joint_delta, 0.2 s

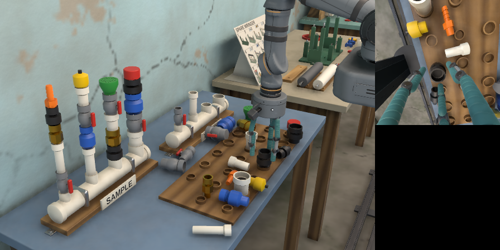R joints -94 109 67 114 80 1 -36, 350 78 832, 0 1 -100, 86 51 0, 66. Torso joints 902. Base. Camera -55 1245 1504, 46 -78 -43, -86 -51 0

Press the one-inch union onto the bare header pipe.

R470524536460500500505500 B500500500
